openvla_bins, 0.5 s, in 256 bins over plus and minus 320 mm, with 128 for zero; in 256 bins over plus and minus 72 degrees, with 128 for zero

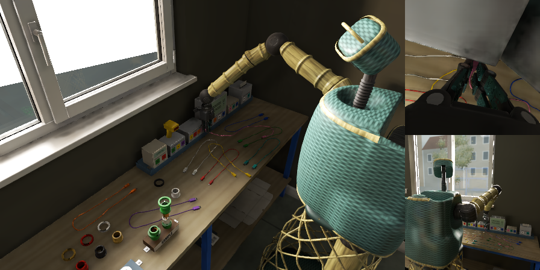R 26 -38 1863, 1 81 59, 61 -47 64, 11. Camera 1162, 1 -81 -59

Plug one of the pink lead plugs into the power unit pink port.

125 127 130 128 128 128 0
